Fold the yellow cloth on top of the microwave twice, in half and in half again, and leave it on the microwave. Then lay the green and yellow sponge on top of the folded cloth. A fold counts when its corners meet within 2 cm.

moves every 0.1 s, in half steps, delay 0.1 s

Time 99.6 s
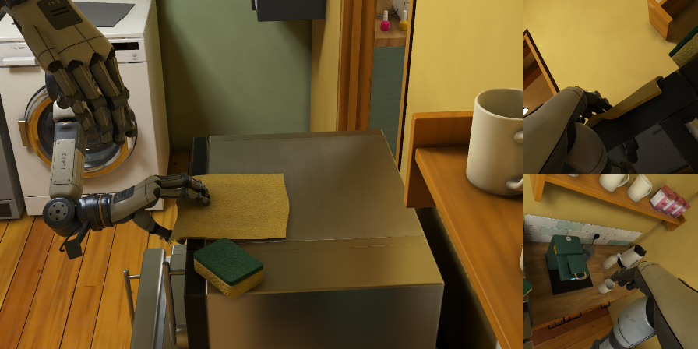C532 R448592438501600500575499434096t515488623i521606624m504606625r487607622l472604602e380555408 L462682511586551506449586496077t515498624i521406625m504407625r488407622l473408608e407637561

Lm500504501
hold
Lm500504500
L506508501i499506500
hold
hold
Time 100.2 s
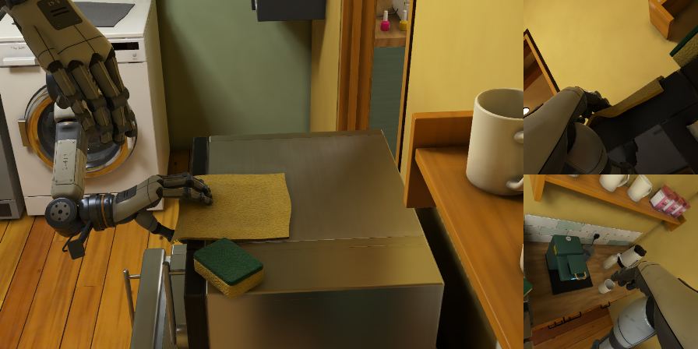C532 R448592438501600500575499434096t515488623i521606624m504606625r487607622l472604602e380555408 L463682511586551506449586496076t515498624i521407625m504408625r488407622l473407608e408637560

Li500506501
hold
Li500507501m500504501
hold
L504506502501500507500
L508504501500498513500
L511502501499498521500
L511502501497498525500
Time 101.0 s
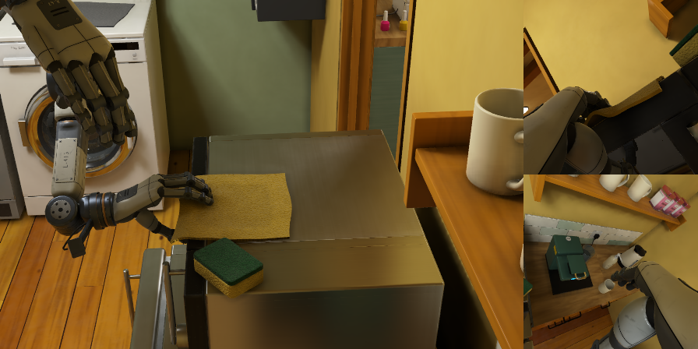C532 R448592438501600500575499434096t515488623i521606624m504606625r487607622l472604602e380555408 L463681511584554507447584496076t515498624i521408625m504408625r488407622l473407608e408636561

L508502501498498523500
L506506501500500516500i500507501
hold
Lm501504501
hold
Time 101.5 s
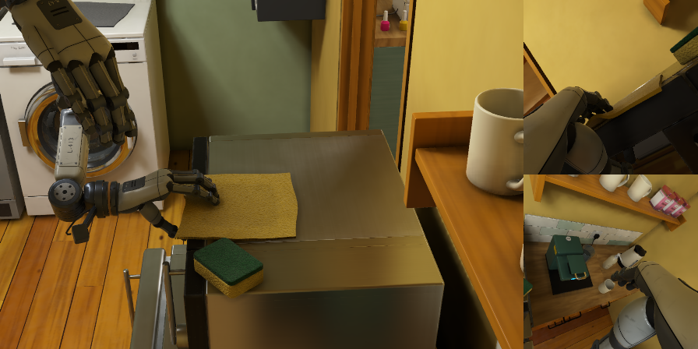C532 R448592438501600500575499434096t515488623i521606624m504606625r487607622l472604602e380555408 L465680511577564507437577494076t515498624i521407626m504407626r488407622l473407608e409634565

L501508502t500492500i500502500m500502500r500507500l500507501
L498504501t500487500i500501500m500500499r500512500l500512501
L496498501t500488500i500499500r500512500l500504500
L492494499501500502500i500507500m500504500r500501500l499497499
L489494499500502497500m500505500r500501500l499496499
L486494499499504493500t500497500i500507500m500505500r500501500l500501500
